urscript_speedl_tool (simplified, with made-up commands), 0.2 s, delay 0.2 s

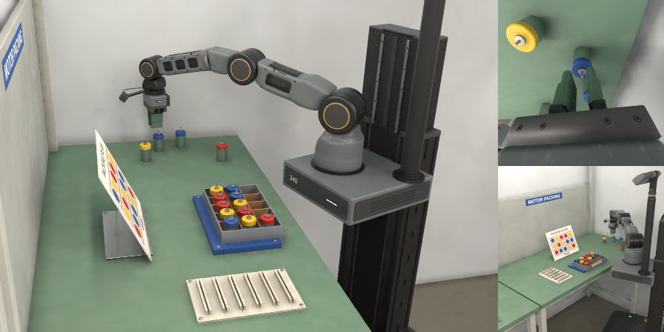R -291 670 1896, 0 100 0, -41 0 91, 18. Base. Camera 770, 1 40 92, 100 -3 0

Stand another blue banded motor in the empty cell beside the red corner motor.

speedl(in_tool([0.002, 0.001, 0.063, -0.02, -0.04, -0.04]), a=5)
rq_move(206)
set_base([0.000, 0.000, 0.00])
